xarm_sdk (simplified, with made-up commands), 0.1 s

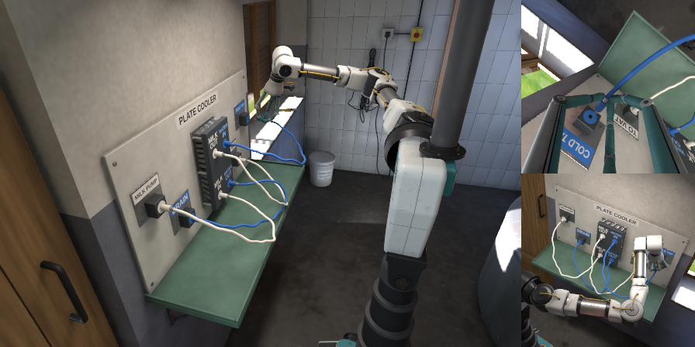R 611 -528 274, 34 -11 -93, -16 97 -17, 3, tips 0 -13 198, 3 4 199, -2 6 195. Base. Camera 99 709 782, 35 -79 -50, -92 -38 -4
arm.set_servo_cartesian([611.0, -528.2, 274.1, -169.7, 18.4, -167.6])
arm.set_gripper_position(16)
arm.move_thumb(0.0, -12.7, 198.0)
arm.move_index(2.7, 4.4, 198.8)
arm.move_middle(-1.6, 6.1, 195.0)
base.move(0.0, 0.0, 0.0)

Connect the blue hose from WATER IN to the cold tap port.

arm.set_servo_cartesian([615.5, -526.7, 274.3, -169.7, 17.3, -168.7])
arm.set_gripper_position(350)
arm.move_thumb(0.0, 28.8, 177.1)
arm.move_index(-46.1, -26.5, 160.9)
arm.move_middle(39.1, -22.7, 166.3)
base.move(-0.1, -0.1, 0.0)
